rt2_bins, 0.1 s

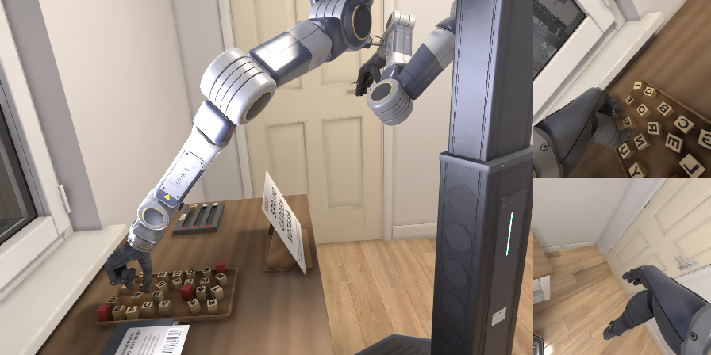R 422 -165 335, 0 0 -100, 100 0 0, 96, tips 15 -12 123, 21 106 124, 4 106 125, -13 107 122, -28 104 102. L 226 694 51, 0 1 -100, -70 -71 0, 13, tips 15 -27 124, 15 -67 126, 7 -43 74, -10 -40 66, -21 -39 60. Base. Camera -587 724 550, 85 -40 -34, -46 -88 -10

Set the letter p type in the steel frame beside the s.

0 128 128 128 128 128 128 0 128 128 128 128 128 128 128 128 128 128 128 128 128 128 128 128 129 127 128 128 128 221 128 128 128 128 128 128 128 128 128 128 128 128 128 128 128 128 128 128
